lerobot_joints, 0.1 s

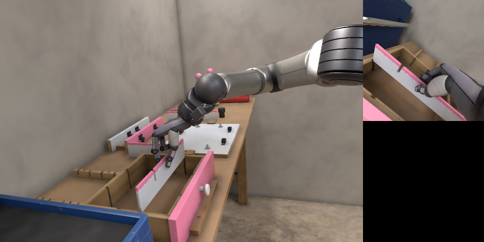R joints 110 129 69 135 -138 -70 77, 316 -456 887, 23 5 -97, 48 -87 7, 1, tips 12 33 105, 20 47 106, 5 46 105, -9 36 49. Torso joints 721. Base. Camera 637 -6 1135, -63 -73 -27, -74 67 -10
{"j1.pos": 109.6, "j2.pos": 129.2, "j3.pos": 68.9, "j4.pos": 134.6, "j5.pos": -138.1, "j6.pos": -69.7, "j7.pos": 77.2, "grip.pos": 1, "thumb_x.pos": 12.3, "thumb_y.pos": 32.8, "thumb_z.pos": 105.0, "index_x.pos": 19.6, "index_y.pos": 46.5, "index_z.pos": 105.7, "middle_x.pos": 5.0, "middle_y.pos": 46.3, "middle_z.pos": 105.5, "ring_x.pos": -8.6, "ring_y.pos": 35.8, "ring_z.pos": 48.7, "t1.pos": 721.3, "forward.pos": 0.0, "left.pos": 0.0, "turn_left.pos": 0.0}

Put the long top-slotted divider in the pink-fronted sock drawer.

{"j1.pos": 109.4, "j2.pos": 129.3, "j3.pos": 67.6, "j4.pos": 134.3, "j5.pos": -139.4, "j6.pos": -68.8, "j7.pos": 77.9, "grip.pos": 0, "thumb_x.pos": 12.7, "thumb_y.pos": 41.7, "thumb_z.pos": 102.1, "index_x.pos": 19.0, "index_y.pos": 43.0, "index_z.pos": 104.7, "middle_x.pos": 5.3, "middle_y.pos": 42.1, "middle_z.pos": 103.8, "ring_x.pos": -8.6, "ring_y.pos": 35.8, "ring_z.pos": 48.6, "t1.pos": 721.3, "forward.pos": 0.0, "left.pos": 0.0, "turn_left.pos": 0.0}
